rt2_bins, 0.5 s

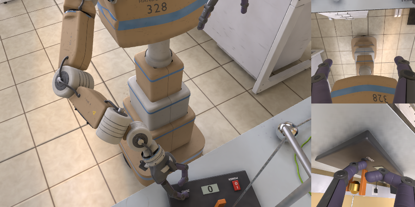R 615 -267 940, 62 29 -73, -52 85 -11, 0, tips 0 0 145, 0 11 108. L 347 4 1287, 0 0 -100, 0 -100 0, 126, tips 0 75 146, 0 -74 147. Camera 803 -466 1709, -54 30 -79, 49 87 -1

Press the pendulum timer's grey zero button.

0 121 127 167 128 128 128 255 128 129 129 128 128 128 129 128 128 128 128 128 0 128 128 128 128 128 128
